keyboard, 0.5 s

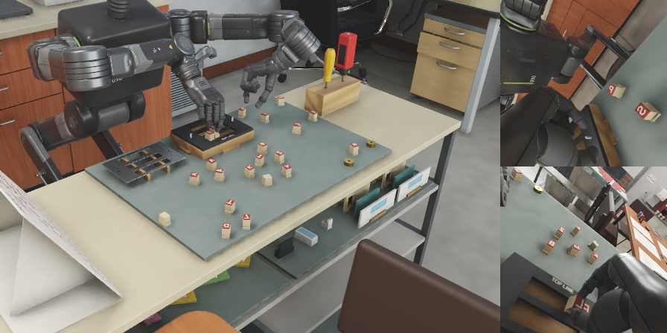R -66 718 1375, 11 99 -10, 68 -15 -71, 6, tips 15 32 124, 16 61 125, 6 45 63, -10 43 56, -22 42 51. L 39 693 1490, -27 91 -30, 76 1 -65, 14, tips 15 -27 124, 15 -68 126, 7 -43 74, -10 -41 66, -21 -39 59. Base. Camera 793, 2 52 85, 100 -4 0

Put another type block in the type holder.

R> d1 f4 s2 i5 j5 x6
